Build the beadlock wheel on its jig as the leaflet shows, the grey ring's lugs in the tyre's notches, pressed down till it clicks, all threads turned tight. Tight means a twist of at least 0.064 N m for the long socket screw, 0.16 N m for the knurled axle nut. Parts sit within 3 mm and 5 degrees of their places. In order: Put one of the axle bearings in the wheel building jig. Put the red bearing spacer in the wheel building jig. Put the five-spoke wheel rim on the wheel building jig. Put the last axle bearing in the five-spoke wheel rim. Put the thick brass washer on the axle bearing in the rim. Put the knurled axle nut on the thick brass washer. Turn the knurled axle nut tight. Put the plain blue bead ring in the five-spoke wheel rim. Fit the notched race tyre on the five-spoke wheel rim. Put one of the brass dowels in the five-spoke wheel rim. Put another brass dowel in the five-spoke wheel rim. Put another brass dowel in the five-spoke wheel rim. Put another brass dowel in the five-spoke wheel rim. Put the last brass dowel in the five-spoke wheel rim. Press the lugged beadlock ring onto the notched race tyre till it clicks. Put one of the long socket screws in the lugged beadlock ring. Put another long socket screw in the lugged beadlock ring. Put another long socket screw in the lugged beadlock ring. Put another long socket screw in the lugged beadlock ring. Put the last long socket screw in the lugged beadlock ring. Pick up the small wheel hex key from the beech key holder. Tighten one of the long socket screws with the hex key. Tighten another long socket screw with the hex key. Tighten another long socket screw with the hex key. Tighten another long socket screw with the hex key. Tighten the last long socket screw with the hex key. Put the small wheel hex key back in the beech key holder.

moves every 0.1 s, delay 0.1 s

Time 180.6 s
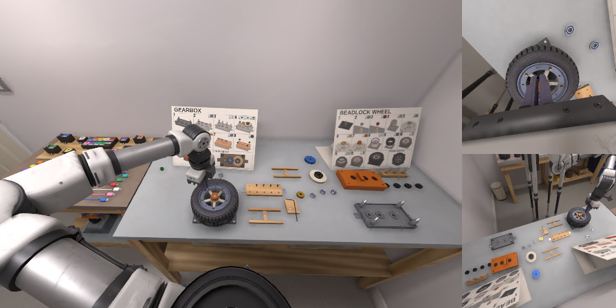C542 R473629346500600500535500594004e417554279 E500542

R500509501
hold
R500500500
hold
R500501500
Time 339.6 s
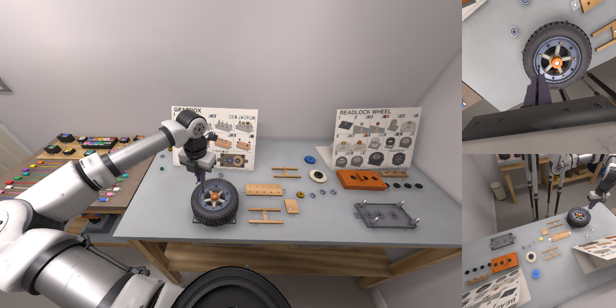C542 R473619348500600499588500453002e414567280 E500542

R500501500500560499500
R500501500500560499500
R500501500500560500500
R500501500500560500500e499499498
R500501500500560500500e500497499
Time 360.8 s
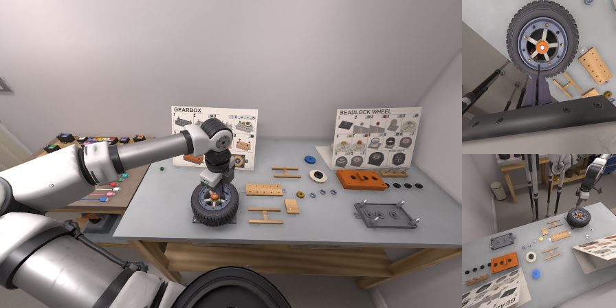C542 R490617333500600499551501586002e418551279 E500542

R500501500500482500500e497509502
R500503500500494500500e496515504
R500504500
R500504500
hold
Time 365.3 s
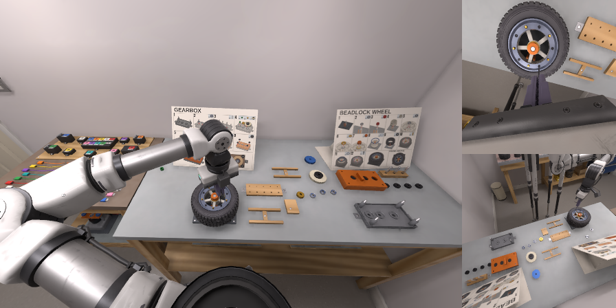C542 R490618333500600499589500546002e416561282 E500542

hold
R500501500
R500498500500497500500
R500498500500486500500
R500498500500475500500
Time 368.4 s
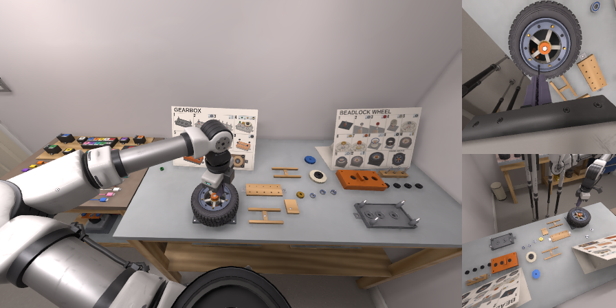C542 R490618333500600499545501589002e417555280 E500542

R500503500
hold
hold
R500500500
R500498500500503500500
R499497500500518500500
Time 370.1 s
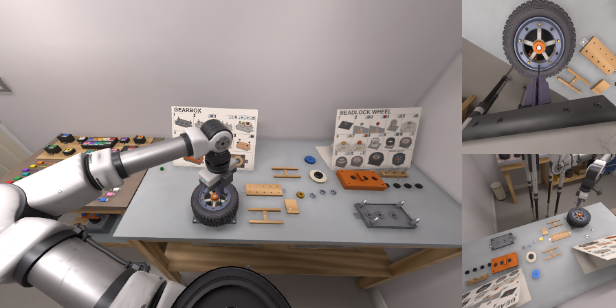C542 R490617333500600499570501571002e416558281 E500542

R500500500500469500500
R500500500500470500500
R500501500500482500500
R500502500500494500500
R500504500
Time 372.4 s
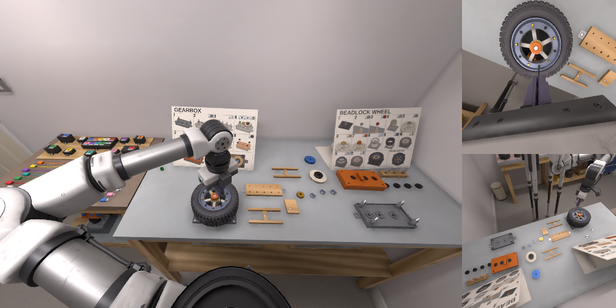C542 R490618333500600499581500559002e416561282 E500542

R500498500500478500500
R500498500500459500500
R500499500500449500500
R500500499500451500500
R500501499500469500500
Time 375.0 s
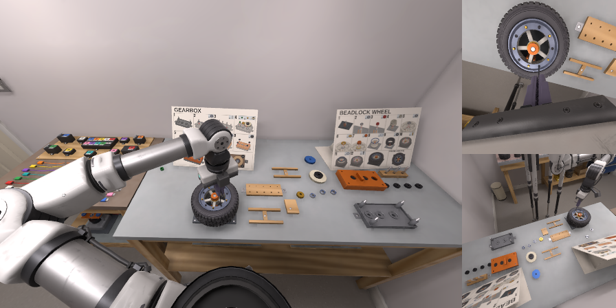C542 R490618333501600499589500545002e415562282 E500542

R500501500
R501498500500497500500
R500498500500487500500
R500498500500475500500
R500499500500469500500
R500500500500471500500e502491498
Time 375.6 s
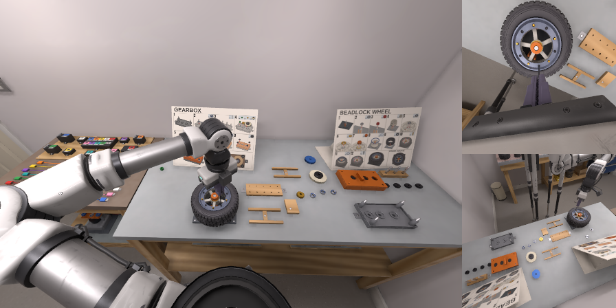C542 R490617333501600499575500566002e416559281 E500542

R500502499500482500500
R499503499
R500503500500499500500
R500504500
hold
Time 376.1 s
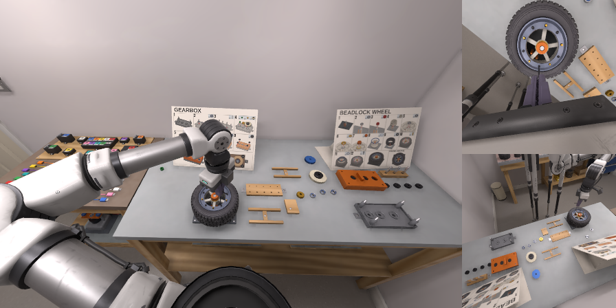C542 R490618333501600499558500581002e416557280 E500542

hold
R500501500
R500498500500499500500
R500498500500492500500
R500499500500485500500
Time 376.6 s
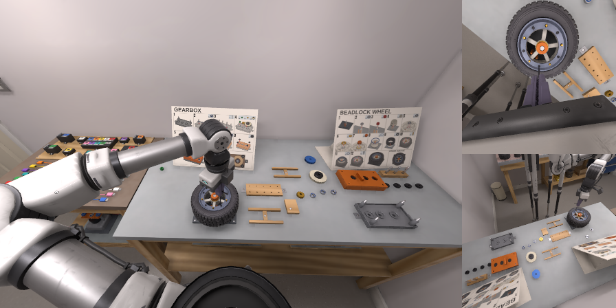C542 R490617333501600499557500582002e416557280 E500542

R500501500500488500500
R500502500
R500503500
R500504500
hold
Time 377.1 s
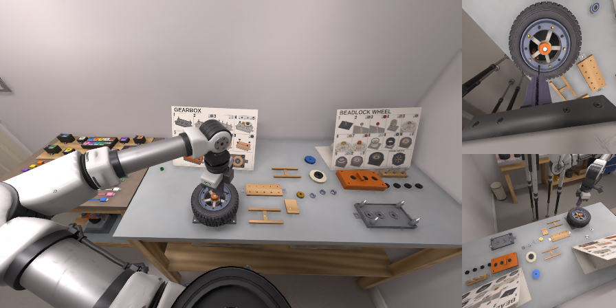C542 R490618333501600500545500589002e416555280 E500542

hold
R500501500
R501498501
R504497506
R506497511
R504498509
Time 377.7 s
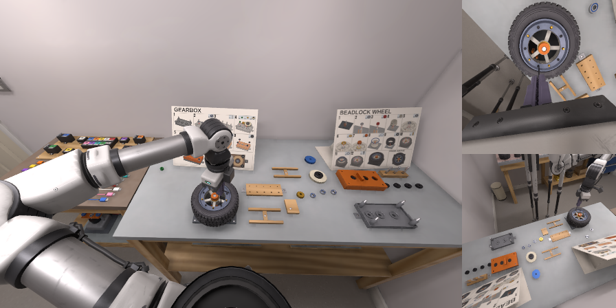C542 R491617334501600499545500589002e417555281 E500542

hold
R500500500
hold
hold
R497501494500517500500e496511497
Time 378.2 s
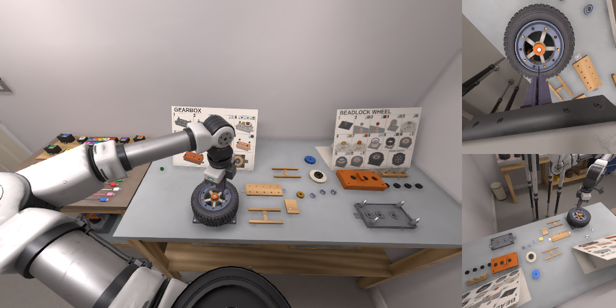C542 R492617336501600499545500589002e418554283 E500542

R495502488500532500500
R496502491500524500500
R498503497499509500500
R500504500
R501504500500500500500
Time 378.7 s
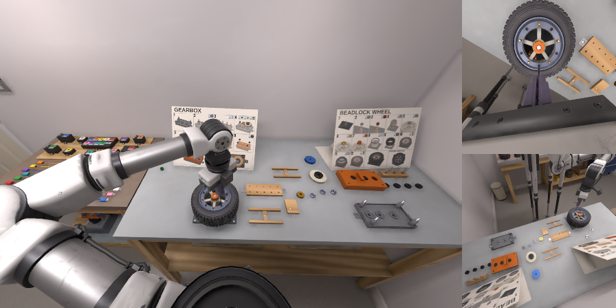C542 R490618333501600499570500571002e416559281 E500542

R500503500
hold
R500503500
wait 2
R500500500
R500498500500498500500
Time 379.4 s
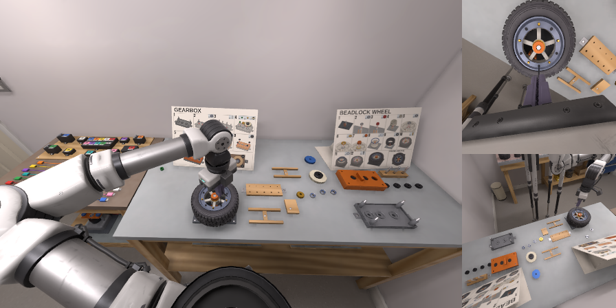C542 R490618333501600499571500571002e416559281 E500542

R500497500500487500500
R500498500500475500500
R500500500500469500500
R500500500500470500500
R500501500500482500500
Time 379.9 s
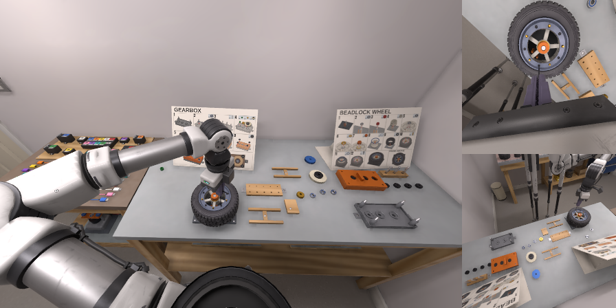C542 R490617333501600499546500589002e417555280 E500542

R500502500500494500500
R500504500
R500504500
hold
hold
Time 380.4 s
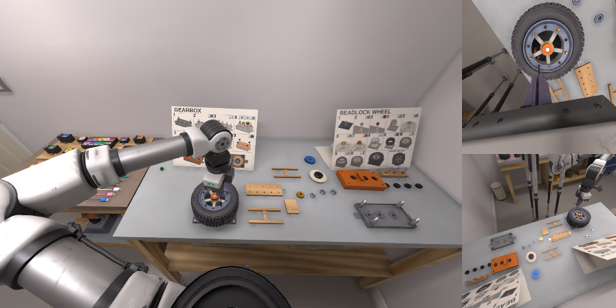C542 R490618333501600499531500595002e417554280 E500542

R500500500
R500498500500503500500
R500497500500517500500
R500498500500533500500e498514505
R500500500500541500500
R500501500500539500500
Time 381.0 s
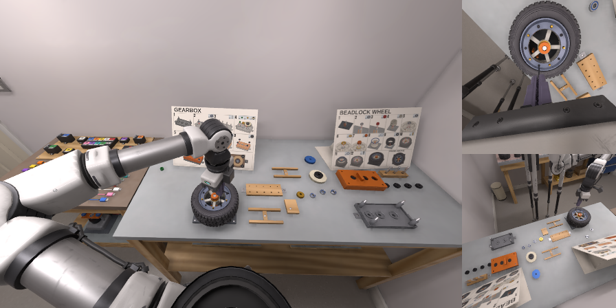C542 R490617333501600499553500585002e416556280 E500542

R500501500500524500500
R500502500500509500500
R500504500
R500504500
hold
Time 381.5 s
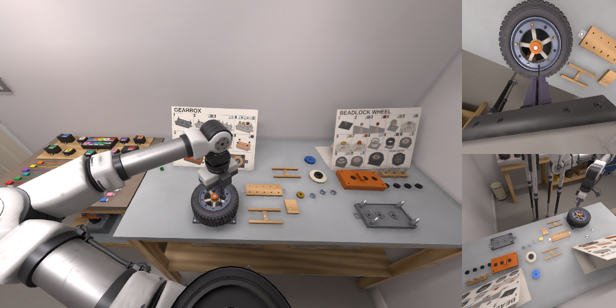C542 R490618333501600499581500559002e416561281 E500542

hold
R500500500
R500498500500496500500
R500497500500478500500
R500498500500459500500
R500500500500449500500e504483496
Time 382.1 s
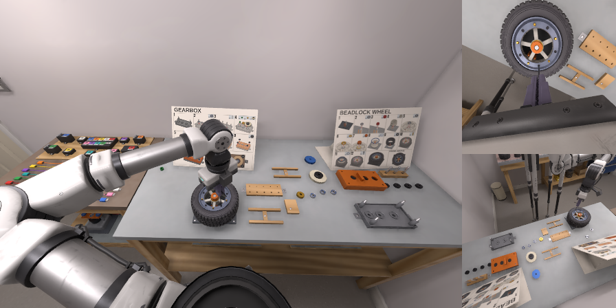C542 R490617333501600499572500569002e416559281 E500542

R500500500500451500500
R500501500500469500500
R501502500
R500504500
R500504500500500500500
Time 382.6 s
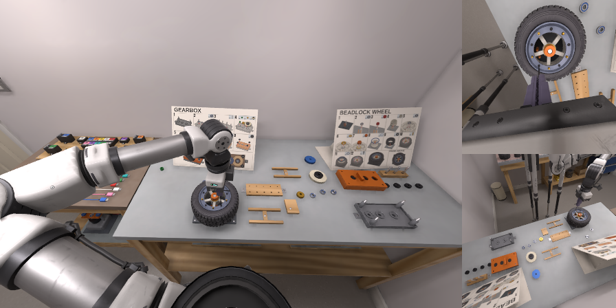C542 R490618333501600499516500599002e417552279 E500542

R500504500
hold
hold
R500501500
R500498500500503500500
R500498500500518500500
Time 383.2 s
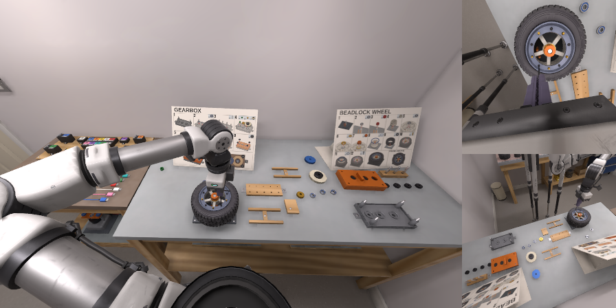C542 R490618333501600500515500599002e417552279 E500542

R500499500500533500500
R500500500500541500500e498517506
R500500500500542500500
R500500500500542500500
R500500500500539500500
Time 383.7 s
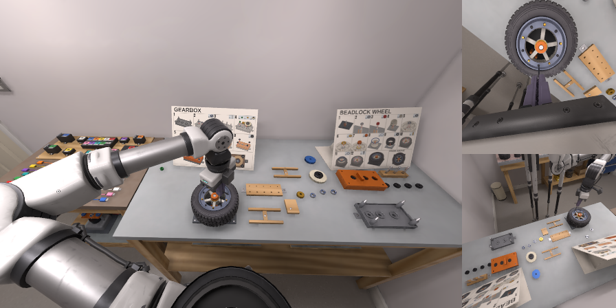C542 R490617333501600499566500575002e416558281 E500542

R500501500500524500500
R500502500500509500500
R500504500
R500504500
hold
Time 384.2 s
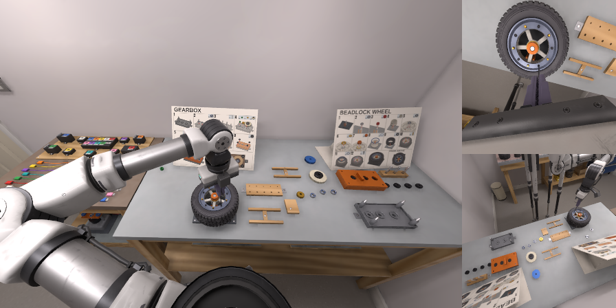C542 R490618333500600499589500545002e416561282 E500542

hold
R500501500
R500498500500497500500
R500498500500486500500
R500499500500475500500e501494499
R500500500500470500500
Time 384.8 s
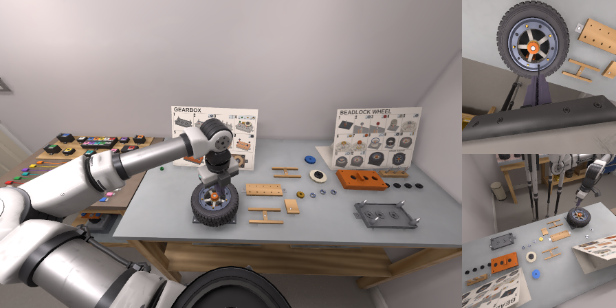C542 R490617333501600499585500553002e416560281 E500542

R500500501500471500500
R500501500500482500500
R500502500500493500500
R500503500
R500504500
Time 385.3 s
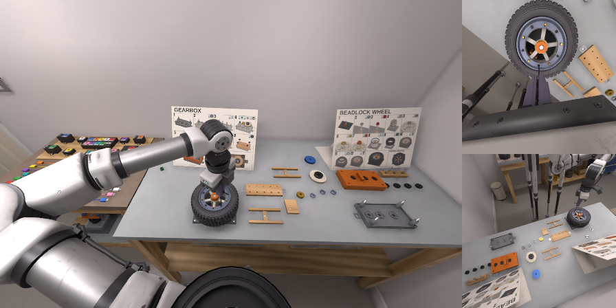C542 R490618333501600499558500581002e416557281 E500542

hold
hold
R500501500
R500498500499499500500
R500498500499492500500
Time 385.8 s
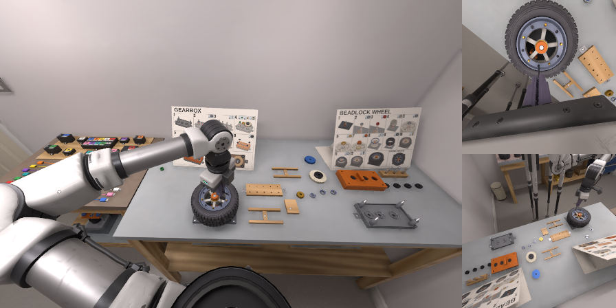C542 R490618333501600499558500581002e416557281 E500542

R500499500500485500500
R500501500500489500500
R500502501500496500500
R500503501
R500504500
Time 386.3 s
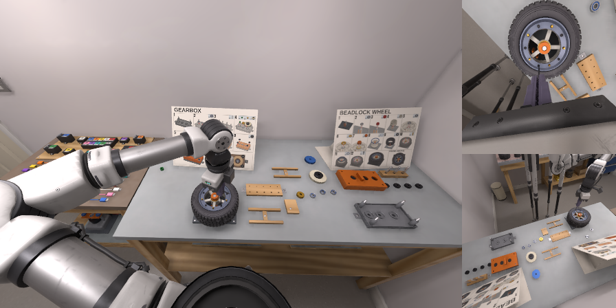C542 R490618333501600499545501589002e417556281 E500542

hold
hold
R500501500
R500498500500503500500
R500498500500518500500
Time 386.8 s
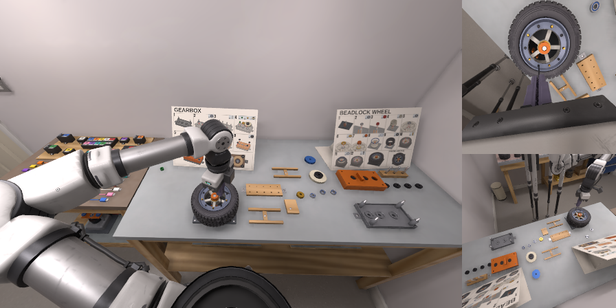C542 R490618333501600499545501589002e417555281 E500542

R500499499500530500500
R500501500500523500500e498511503
R500502500500509500500
R501504500
R501504500
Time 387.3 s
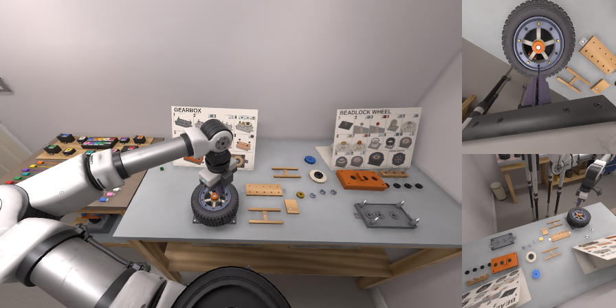C542 R490618333501600499571500571002e416559281 E500542

R500504500
hold
hold
R500501500
R501498501
R504497507
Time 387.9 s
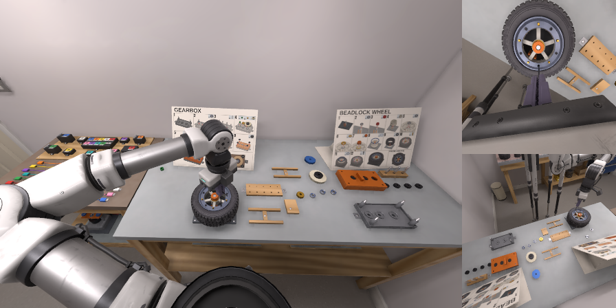C542 R490618333500600499571500571002e416559282 E500542

R507497512
R506499509
hold
hold
hold
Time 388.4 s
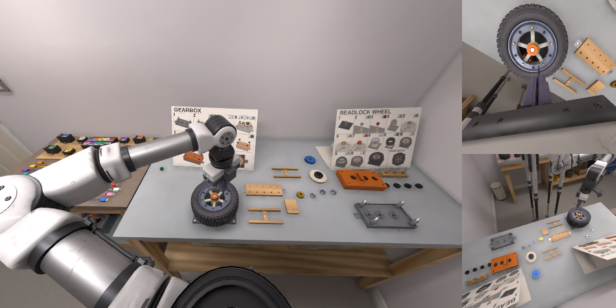C542 R493617336500600499571501571002e418558285 E500542

hold
R497500497500494500500
R495500493500488500500
R495500492500489500500
R495501492500493500500
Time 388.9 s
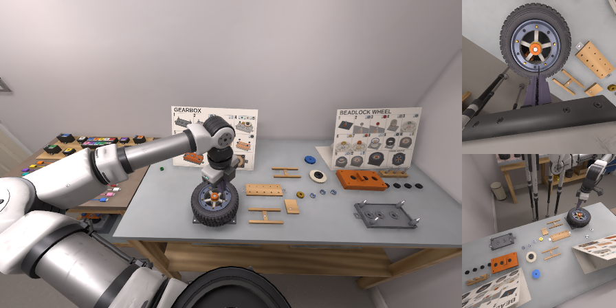C542 R491617335501600499564500577002e417558283 E500542

R497501495500496500500
R499501498
R500502500
R500503500
R500504500
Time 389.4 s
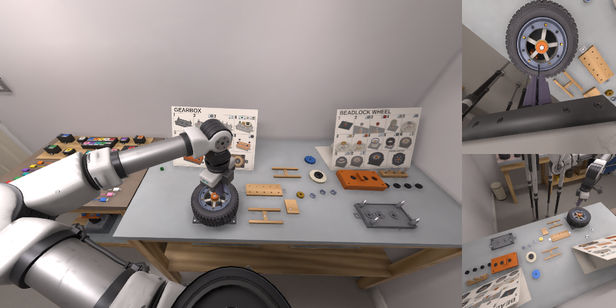C542 R490617333501600499558500581002e416557281 E500542

R500504500
hold
hold
R500502500500523500500
R500502500500546500500e498518505
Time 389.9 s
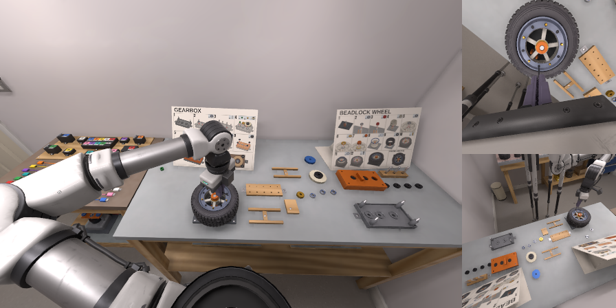C542 R490618333501600499561500579002e416557281 E500542

R500502500500555500500
R500502501500555500500
R500502500500556500500
R500502500500556500500
R500502500500556500500e500519505
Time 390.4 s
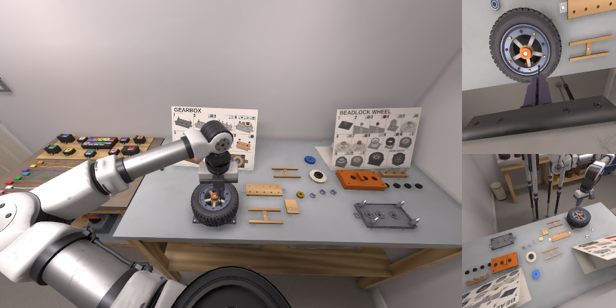C542 R490618333500600499600500491002e415566283 E500542

R500502501499556500500
R500502501499556500500
R500501500500556499500e501497499
R500501500500556499500
R500501500500556500500
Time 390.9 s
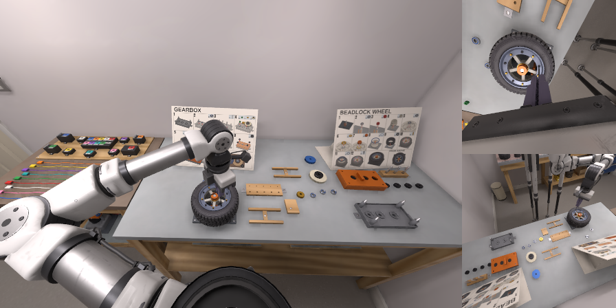C542 R490618333500600499544499410002e415571284 E500542

R500501500500556500500e501501501
R500501500500555500500e499496498
R500501500500555500500
R500501501500555500500
R500501501499556500500e499498499
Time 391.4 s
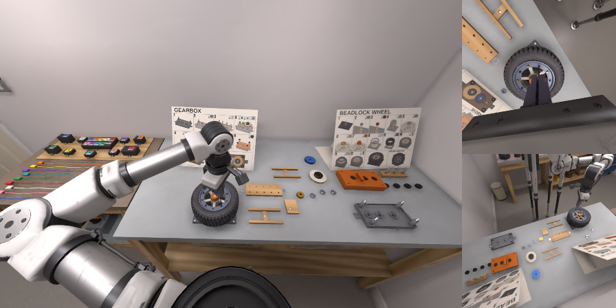C542 R490619333500600500446500416002e415572285 E500542

R500501501500556500500e500493498
R500501500500555500500
R500501500500555500500e500505501
R500501500500555500500e500494498
R500501500500555500500
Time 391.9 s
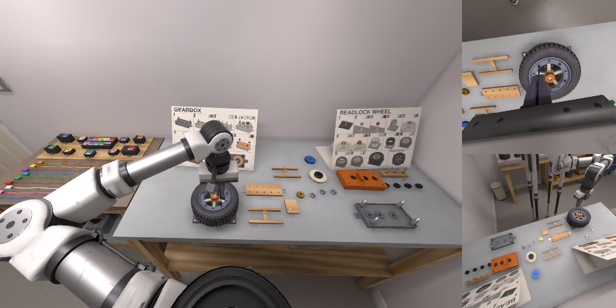C542 R490618333500600499400500503002e415573285 E500542

R500501500500555500500
R500501500500552500500
R500501500500533500500
R500501500500512500500
hold
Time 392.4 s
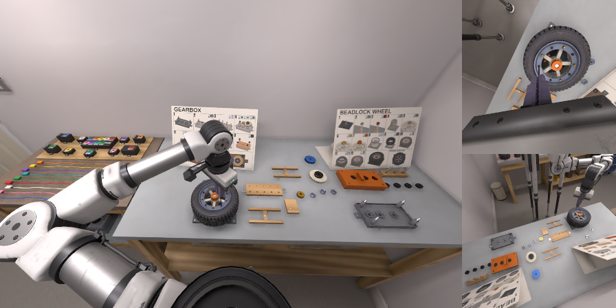C542 R490618333500600500433500574002e415575285 E500542

hold
R500498500500497500500
R500496500500490500500
R500496500500471500500
R500498500500452500500
